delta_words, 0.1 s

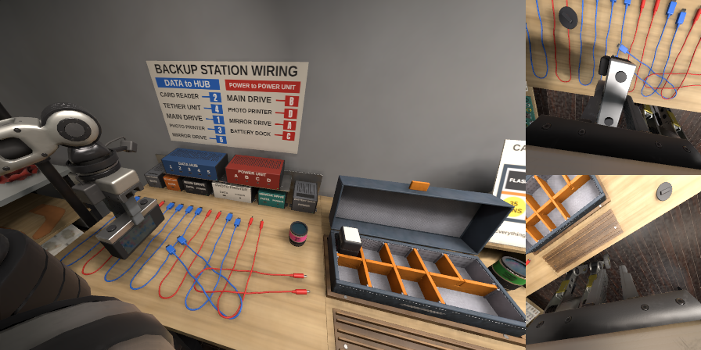R 450 236 -23, 0 100 0, 86 0 -52, 22. L -303 301 274, 0 100 0, 96 0 -28, 38. Base. Head 31 34. Camera 508, 0 57 82, 100 0 0

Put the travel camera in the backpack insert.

R right 1 near 1 L right 1 up 2 away 1 tipaway 0 close 10 B500500459 E499500
